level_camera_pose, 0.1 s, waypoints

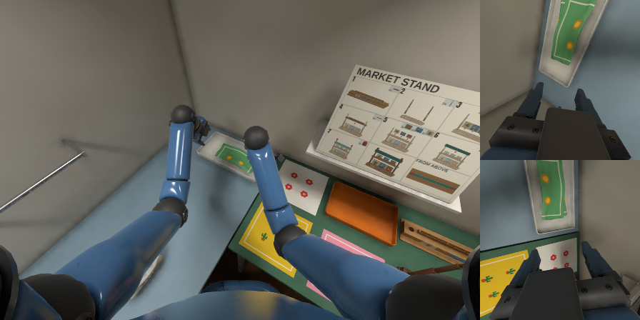R 77 598 507, 13 87 47, 35 -48 80, 84. L -162 599 613, 13 87 47, -34 48 -80, 64. Base. Head 0 52. Camera 856, 0 78 62, 100 0 0
R519650377513587547535452580084 L460650403513587547466548420064 B500500500 E500500

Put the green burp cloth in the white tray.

R524649368512587548531450581094 L457650394513587547467548419094 E500501
